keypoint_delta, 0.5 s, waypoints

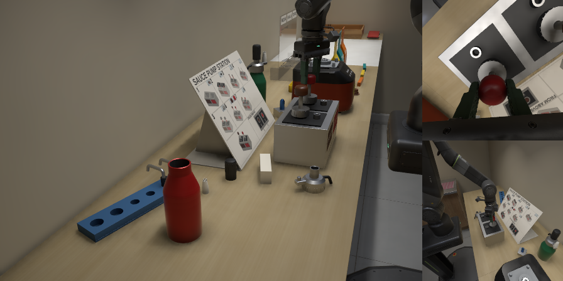R 299 330 1219, -1 100 1, -84 0 -54, 37. Base. Camera 540, -2 40 92, 100 4 0

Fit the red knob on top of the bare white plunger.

R500504500470499477533499517 B500500500
